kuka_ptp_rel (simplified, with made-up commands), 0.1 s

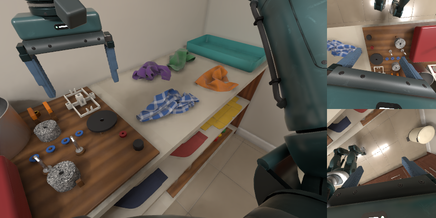R joints 124 11 67 98 54 98 61, 165 -572 1192, 0 0 -100, 0 -100 0, 110. L joints 122 9 -94 82 121 -95 73, 417 -21 1163, 0 0 -100, 0 100 0, 110. Torso joints 393. Base. Camera 105 -39 1329, 67 -34 -66, -46 -89 0

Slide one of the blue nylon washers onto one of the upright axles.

R: PTP_REL {A1 -0.04, A2 -0.12, A3 -0.02, A4 0.06, A5 -0.01, A6 0.02, A7 0.03}
L: PTP_REL {A1 -0.04, A2 0.08, A3 -0.01, A4 0.01, A5 -0.02, A6 0.01, A7 -0.07}
SET_base({forward 4.2, left -8.0, turn_left -0.74})
